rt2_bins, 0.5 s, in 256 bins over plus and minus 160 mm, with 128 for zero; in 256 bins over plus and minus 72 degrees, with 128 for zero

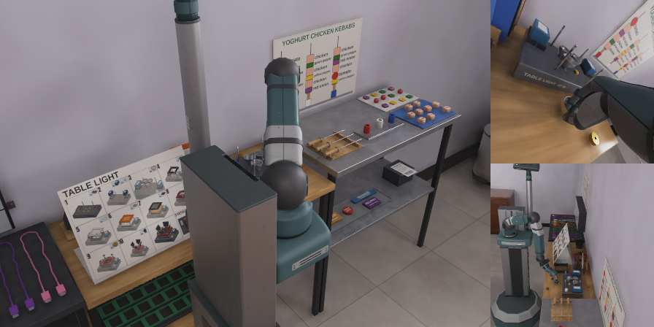R 364 424 31, 11 14 -98, 59 78 18, 1, tips 14 37 123, 24 54 125, 6 54 124. Base. Camera -483 -672 1033, 46 70 -54, 83 -56 -3

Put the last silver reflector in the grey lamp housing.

0 133 140 181 128 128 129 255 128 128 128 128 128 128 128 128 128 128 128 128
